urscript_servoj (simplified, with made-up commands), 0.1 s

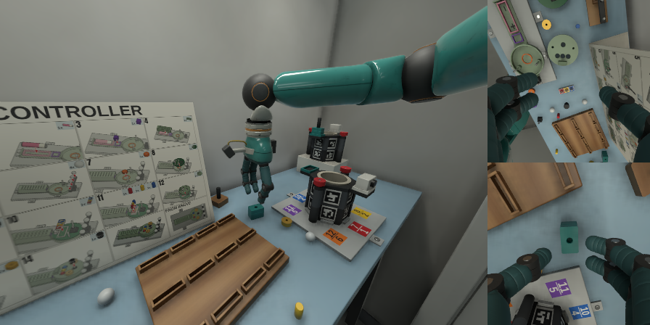R joints 44 76 -41 110 78 -86 65, 404 -352 75, 0 0 -100, 92 -39 0, 34, tips 0 -26 146, 12 25 147, -12 25 147. L joints 101 59 -70 95 -77 97 29, 478 165 291, 0 0 -100, 87 -50 0, 62, tips 0 40 145, 12 -39 146, -12 -39 146. Torso joints 476. Base. Head -46 20. Camera 173 -67 290, 65 -67 -34, -72 -70 0
right: servoj([0.7766, 1.3191, -0.7194, 1.9243, 1.3675, -1.4966, 1.1315])
right: rq_move(186)
right: set_thumb([0.000, -0.026, 0.146])
right: set_index([0.012, 0.025, 0.147])
right: set_middle([-0.012, 0.025, 0.147])
left: servoj([1.7693, 1.0316, -1.2171, 1.6578, -1.3465, 1.6904, 0.5124])
left: rq_move(129)
left: set_thumb([0.000, 0.040, 0.145])
left: set_index([0.012, -0.039, 0.146])
left: set_middle([-0.012, -0.039, 0.146])
set_torso([0.476])
set_base([0.000, 0.000, 0.0000])
set_head([-0.7996, 0.3507])

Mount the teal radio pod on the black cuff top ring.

right: servoj([0.7687, 1.3099, -0.7266, 1.9157, 1.3556, -1.4864, 1.1209])
right: rq_move(185)
right: set_thumb([0.000, -0.027, 0.146])
right: set_middle([-0.012, 0.025, 0.146])
left: servoj([1.7681, 1.0309, -1.2175, 1.6569, -1.3465, 1.6901, 0.5117])
left: rq_move(128)
left: set_thumb([0.000, 0.041, 0.146])
left: set_middle([-0.012, -0.040, 0.146])
set_base([0.000, 0.000, -0.0001])
